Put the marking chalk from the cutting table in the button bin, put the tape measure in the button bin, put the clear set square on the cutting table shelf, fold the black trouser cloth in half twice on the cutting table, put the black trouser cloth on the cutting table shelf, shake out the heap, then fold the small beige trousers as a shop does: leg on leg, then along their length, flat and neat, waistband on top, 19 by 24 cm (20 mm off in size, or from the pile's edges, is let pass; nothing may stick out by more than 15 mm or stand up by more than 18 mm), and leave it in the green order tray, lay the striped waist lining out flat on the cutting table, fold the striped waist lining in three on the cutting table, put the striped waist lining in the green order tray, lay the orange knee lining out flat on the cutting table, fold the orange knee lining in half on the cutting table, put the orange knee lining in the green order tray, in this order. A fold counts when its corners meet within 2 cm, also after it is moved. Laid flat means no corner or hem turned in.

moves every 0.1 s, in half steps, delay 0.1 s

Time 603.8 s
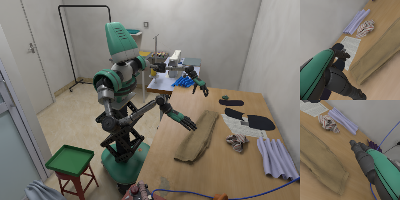C530 R542683478508600497594491468030t556604574i527644597m504654602r482645598l460623585e438673473 L601683590510599490428514568096t521509624i524393624m506393625r490460569l479461564e524657673

Ll500500498
hold
B500501498
B502503491
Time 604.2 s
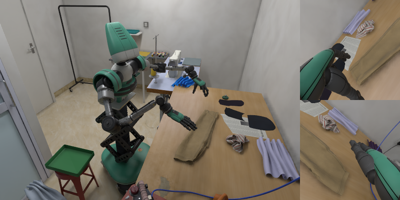C530 R542683478508600497594491468030t556604574i527644597m504654602r482645598l460623585e438673473 L601683590510599490428514568096t516513623i524395624m506393625r490459566l478461560e524657673

B504506479
B507510466
B509514454
B511516444
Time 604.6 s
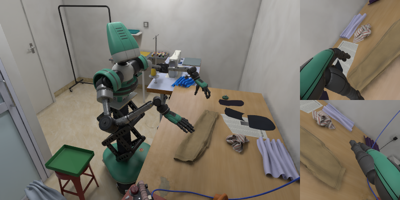C530 R536683472508600496592491461030t556604574i527644597m504654602r482645598l460623585e434673474 L604683580509599489434514574096t515513623i524395624m506393625r490459566l478461560e531657669

B513518436
B515520429
B515522424
B516523422
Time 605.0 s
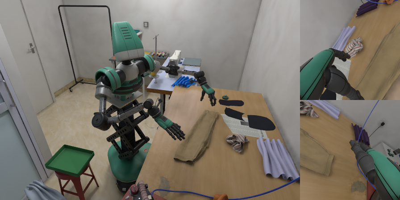C530 R523683461508600495584491446030t556604574i527644597m504654602r482645598l460623585e422673481 L608683556507599488447514584096t515513623i524395624m506393625r490459566l478461560e553657655

B516523423
B516522425
B514520429
B513518435
